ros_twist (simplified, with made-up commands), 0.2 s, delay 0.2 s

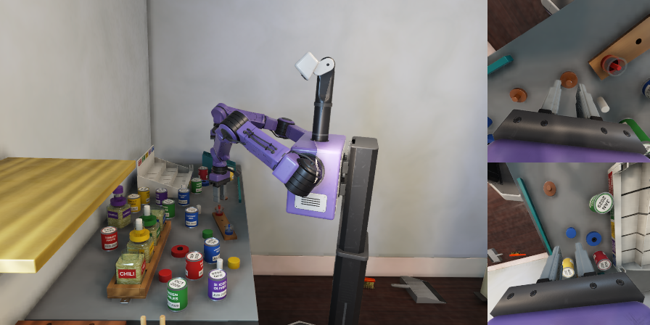R 579 -321 200, 0 0 -100, 96 27 0, 27. L 476 -70 54, 0 0 -100, 28 96 0, 31. Base. Camera -78 1316 627, 30 -92 -26, -95 -32 4

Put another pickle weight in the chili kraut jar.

right_twist: {linear: {x: 0.000, y: 0.000, z: 0.000}, angular: {x: 0.00, y: 0.00, z: 0.00}}
right_gripper: {position: 0.027}
left_twist: {linear: {x: 0.001, y: 0.000, z: -0.042}, angular: {x: -0.01, y: -0.03, z: 0.00}}
left_gripper: {position: 0.031}
cmd_vel: {linear: {x: 0.000, y: 0.000}, angular: {z: 0.00}}
